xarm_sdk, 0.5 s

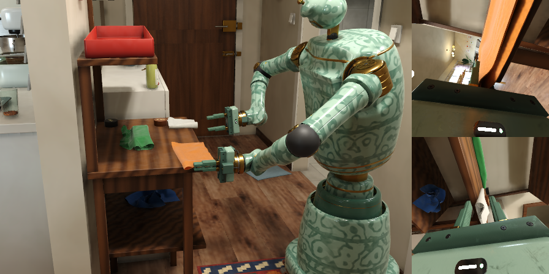R 499 -299 803, 100 2 -10, 10 -1 100, 40. L 625 113 783, 100 0 0, 0 1 -100, 3. Base. Camera 848 1419 1324, -18 -93 -31, -98 19 0
right.set_servo_cartesian([498.6, -299.2, 803.4, 95.5, -0.5, 90.8])
right.set_gripper_position(312)
left.set_servo_cartesian([624.7, 112.9, 782.5, -90.1, 0.7, -90.3])
left.set_gripper_position(22)
base.move(0.0, 0.0, 0.0)

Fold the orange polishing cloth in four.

right.set_servo_cartesian([498.5, -299.2, 803.5, 95.5, -0.5, 90.8])
left.set_servo_cartesian([624.9, 111.0, 807.4, -89.7, 12.0, -90.5])
left.set_gripper_position(0)
base.move(0.0, -0.1, 0.0)
